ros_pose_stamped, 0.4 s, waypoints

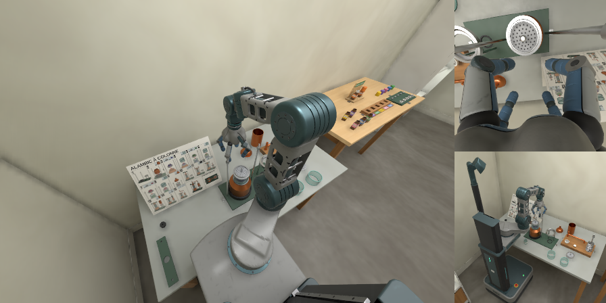R 421 -157 277, 0 0 -100, 80 61 0, 84, tips 0 -52 157, 51 0 157, 0 51 157, -52 0 157. Base. Camera 8 123 837, 57 -34 -75, -51 -86 0
pose: {position: {x: 0.4215, y: -0.1570, z: 0.2772}, orientation: {x: -0.444, y: -0.896, z: -0.001, w: 0.003}}
gripper: {position: 0.0841}
thumb: {thumb_x: 0.0000, thumb_y: -0.0517, thumb_z: 0.1575}
index: {index_x: 0.0513, index_y: 0.0000, index_z: 0.1574}
middle: {middle_x: 0.0000, middle_y: 0.0514, middle_z: 0.1575}
ring: {ring_x: -0.0515, ring_y: 0.0000, ring_z: 0.1573}
base: {forward: 0.0000, left: 0.0000, turn_left: 0.000}

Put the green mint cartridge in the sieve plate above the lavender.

pose: {position: {x: 0.5190, y: -0.1467, z: 0.2979}, orientation: {x: -0.677, y: -0.736, z: -0.001, w: 0.000}}
gripper: {position: 0.0842}
thumb: {thumb_x: 0.0000, thumb_y: -0.0518, thumb_z: 0.1574}
index: {index_x: 0.0517, index_y: 0.0000, index_z: 0.1571}
middle: {middle_x: 0.0000, middle_y: 0.0516, middle_z: 0.1574}
ring: {ring_x: -0.0517, ring_y: 0.0000, ring_z: 0.1572}
